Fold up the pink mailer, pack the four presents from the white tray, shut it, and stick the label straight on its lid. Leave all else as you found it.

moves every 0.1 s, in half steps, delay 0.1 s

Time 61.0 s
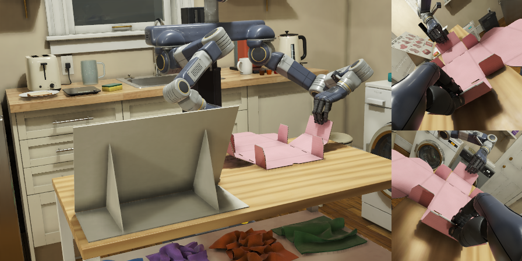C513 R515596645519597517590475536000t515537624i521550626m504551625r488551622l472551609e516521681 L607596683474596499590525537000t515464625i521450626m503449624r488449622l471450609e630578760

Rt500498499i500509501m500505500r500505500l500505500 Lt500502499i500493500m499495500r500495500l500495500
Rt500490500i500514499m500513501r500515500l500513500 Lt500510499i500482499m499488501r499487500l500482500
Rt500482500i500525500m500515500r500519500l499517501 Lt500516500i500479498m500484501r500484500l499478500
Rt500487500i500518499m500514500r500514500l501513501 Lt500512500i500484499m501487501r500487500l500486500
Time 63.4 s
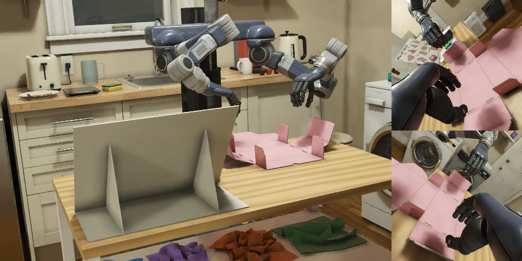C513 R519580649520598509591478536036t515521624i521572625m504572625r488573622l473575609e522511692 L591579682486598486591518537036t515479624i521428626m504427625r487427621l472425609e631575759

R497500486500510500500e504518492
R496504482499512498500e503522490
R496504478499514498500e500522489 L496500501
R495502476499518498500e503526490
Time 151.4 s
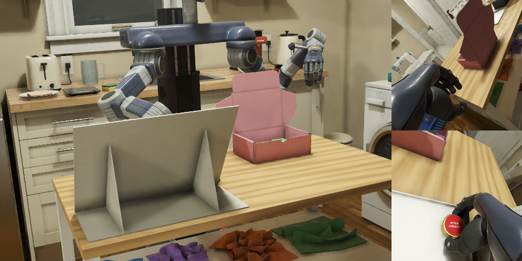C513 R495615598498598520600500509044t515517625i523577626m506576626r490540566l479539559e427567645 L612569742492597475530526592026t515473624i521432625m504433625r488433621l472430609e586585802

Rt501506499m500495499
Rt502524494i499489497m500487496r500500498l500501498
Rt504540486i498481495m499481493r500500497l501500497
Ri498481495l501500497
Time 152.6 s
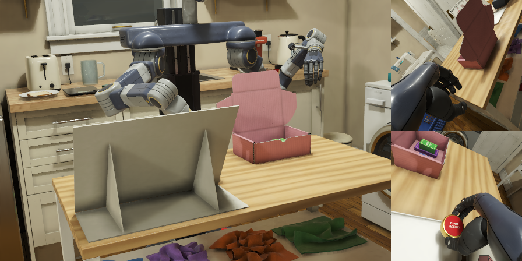C513 R501597603498598521599500512040t515518624i524574626m506573626r491541558l479540552e426560643 L612569743492597475530526592026t515473624i521432625m504433625r488433621l472430609e586585802

R572466567500492500500t501512498i499494499m500494498r499501499
R571466565500492500500t501517497i499492499m500493498l500501499e527488488
R571468565500492500500t501520496i499491498m500491497r499501499e533484485
R570470568500492500500t502521495i499490498m500490497r500501499e536486487
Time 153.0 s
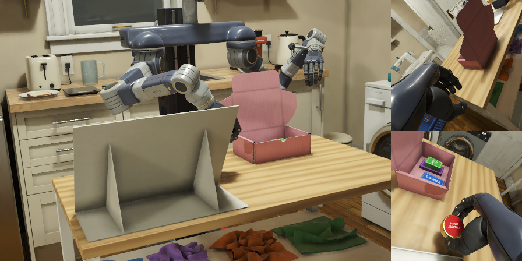C513 R516590617496598520598501518040t515518625i523574626m506572626r490542557l478541551e431559641 L612569743492597475530526592026t515473624i521432625m504433625r488433621l472430609e586585802

R570474568501492497500e541494489
R570480568501490497500m500491497e547492489
R573486569500492500500t501519496r500501500e551492489
R574494571500492500500e557496492
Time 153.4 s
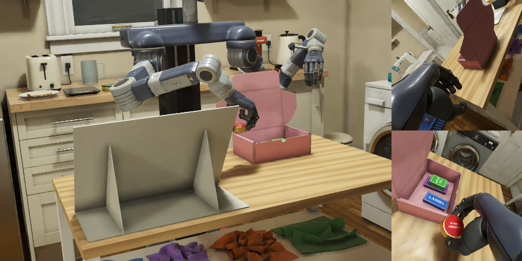C513 R532585632495598520597500525040t515519624i524574625m506572625r490542556l478542551e440556639 L612569743492597475530526592026t515473624i521432625m504433625r488433621l472430609e586585802

R573502569499492498500e560498495
R573508569499490498500e563500498
R573512569502490499500e565502501
R572514567502492499500e568502504
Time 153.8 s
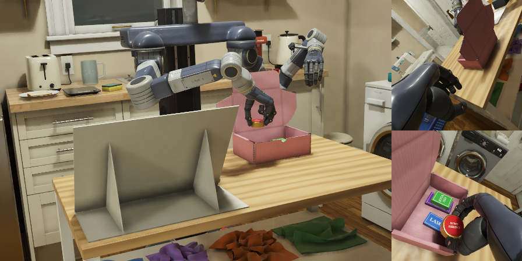C513 R549586647493598519595500531040t515519624i524574625m506572625r490543556l478542551e453555637 L612570743492597475530526592026t515473624i521432625m504433625r488433621l472430609e586585802

R572516567499492498500e569500508
R570516568499492498500e569502513
R564524562499492498500e566506516
R551538551500494500500
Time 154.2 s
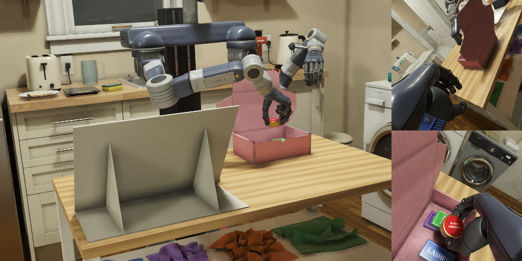C513 R567591664492598519592500538040t515519624i524574625m506572625r490543556l478542551e472556640 L612569743492597475530526592026t515473624i521432625m504433625r488433621l472430609e586585802

R528552530
R508558510
R497550499499500498500
R496534500
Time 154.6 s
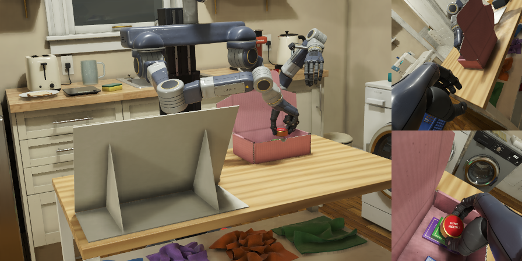C513 R571603667491598519592500539040t515519624i524574625m506572625r490543556l478542551e475562643 L612569742492597475530526592026t515473624i521432625m504433625r488433621l472430609e586586802

R496516501
R498504501
R498498501
hold
hold
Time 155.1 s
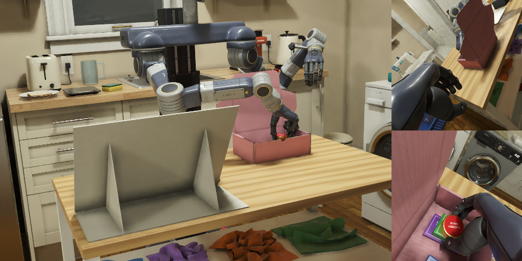C513 R571605667492598519592500539040t515519624i524574625m506572625r490543556l478542551e475563643 L612569743492597475530526592026t515473624i521432625m504433625r488433621l472430609e586586802

hold
R498494501t500510498i499495499m500495498 L492494484502498506500
R498484501t501500500i500499500m500499500e499486496 L487488466503494514500
R496452500502502499500t500499500i500502500m500502500e499472492 L485486459504494516500
R490422497504504499500t500498500i500503500m500503500e493464488 L483486460504494516500
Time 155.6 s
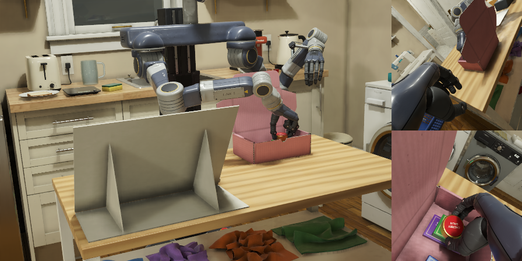C513 R571604667492598519592500539041t515517624i523574625m506572625r490543556l478542551e475562643 L611568739488596476527526593026t515473624i521432625m504433625r488433621l472430609e588585801

R475420490509512496500t500497500i500504500m500504500 L483486461502492516500
R459438483518522496500t500493500i500507500m500508500r500499502l500499501 L483486461502492516500
R452454480522528496500t500495500i500505500r500500504l501497503 L483486461504494516500
R451466478522528496500r500498506l500498505 L485488461504494516500
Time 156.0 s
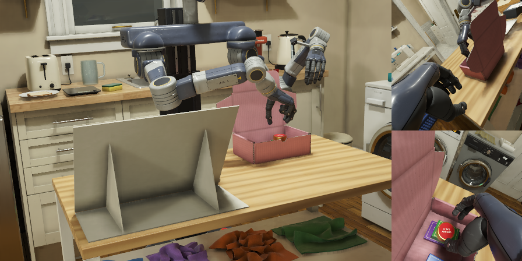C513 R566588665496596527595495530050t515513624i524579626m506578626r490543557l478541551e468558640 L608566730477595478519527594026t515473624i521432625m504433625r488433621l472430609e592583798

R451470478522528496500r500499503l500499503 L485488461502492516500
R452470480524528495500r500500502l500500502e430516501 L485488461502492516500
R452470480523528493500r500500502l500501503 L485488461502494516500
R450472480521528494500t500501500 L485488461504494516500
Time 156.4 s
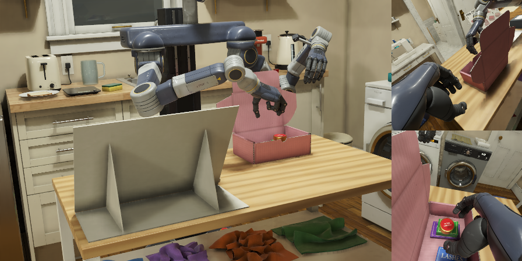C513 R555580660509589544599488504057t515510624i524582625m506582625r490542562l478539556e449563639 L604563720465591479510526596026t515473624i521432625m504433625r488433621l472430609e597581794

R450472480522528496500r500500502 L484486463504494516500e517488489
R452470480522528496500r500500502l500500501 L484486463502492516500
R452470482522528496500 L485488461501492515500
R451472482522528496500r500499501e438514521 L485488461503494514500
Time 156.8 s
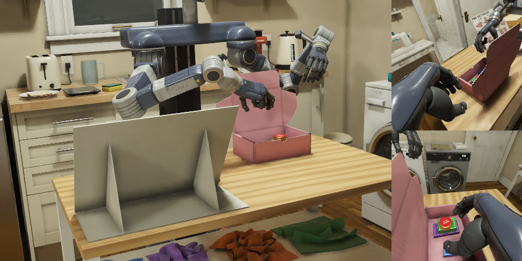C513 R547575657521582554598486483056t515511624i524582625m506582625r490542564l478540558e439566642 L601560713456587479503525597026t515473624i521432625m504433625r488433621l472430609e599579792

R450472480523528493500r500499501l501499501e439514525 L485488461504494516500
R450472480523528493500 L485488461502492516500
R451472482522528496500 L483488461502492516500
R451472482522528496500 L484488463504494516500
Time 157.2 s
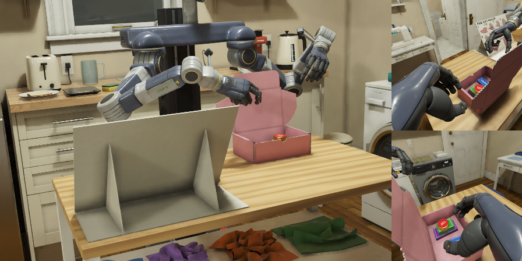C513 R537568652537571561591487460056t515511624i524582625m506582625r490540566l479539559e425570647 L598558703447582479495522597026t515473624i521432625m504433625r488433621l472430609e603578788

R451472482521528494500 L486488463504494516500
R451472482521528494500 L486488463504494516500
R453472483522528496500e452502533 L486490463502492516500
R453472483522528496500e455498534 L485488461502492516500
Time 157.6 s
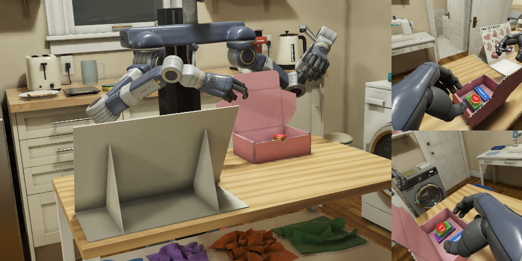C513 R527562648553559561579492440056t515511624i524582625m506582625r490540566l479539559e414573655 L595555695438576479488518598026t515473624i521432625m504433625r488433621l472430609e606577783

R451472484522528496500e458498535 L483488461504494516500
R451470484521528494500 L484488463504494516500
R451470484521528494500 L486490463502492516500e511492483
R452472486521528494500 L486488463502492516500e510492481
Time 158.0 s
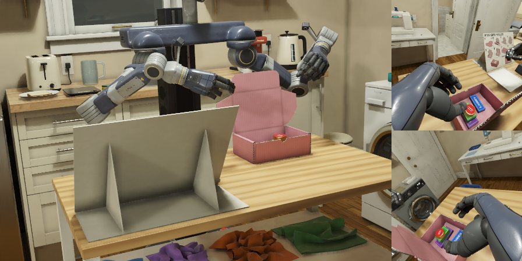C513 R517555644568547557564501423056t515511624i524582625m506582625r490540566l479539559e404573663 L592553686430568477481514597026t515473624i521432625m504433625r488433621l472430609e608576778

R452472486522528496500 L484488463504492516500e509494478
R456474486520526497500 L485490465503494514500e507496474
R472484493514516497500 L492494479501496508500e503498486
R491494499 L498498494
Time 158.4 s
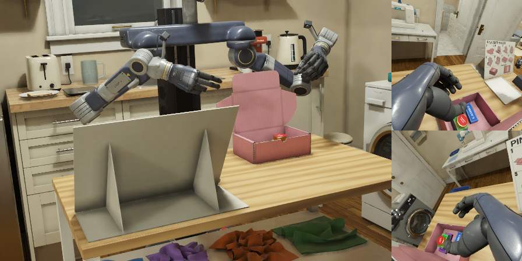C513 R508549640580536548547513412056t515511624i524582625m506582625r490540566l479539559e397572671 L589550677424560475475509596026t515473624i521432625m504433625r488433621l472430609e610574774

hold
hold
B499501500
B495507498
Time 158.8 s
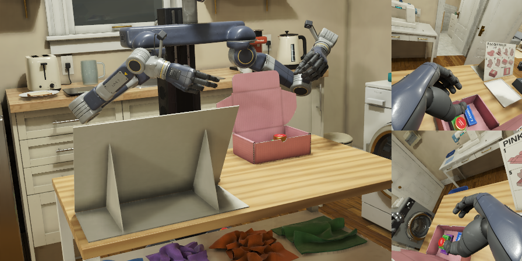C513 R507548640582534547545514412056t515511624i524582625m506582625r490540566l479539559e396572672 L589550676424559474474508596026t515473624i521432625m504433625r488433621l472430609e610574773

L499498503 B488519494
B479531489
B473541487
B470545486
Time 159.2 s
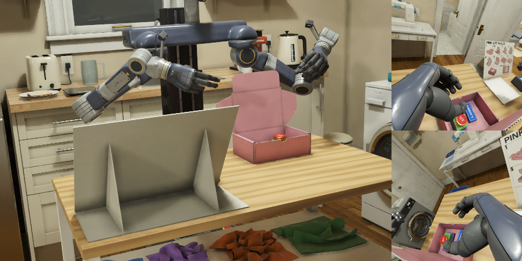C513 R509548649583534545543515411056t515511624i524582625m506582625r490540566l479539559e401572687 L592550684423559476476508597026t515473624i521432625m504433625r488433621l472430609e618574783

B470545486
B474539487
B481529490
B489517494
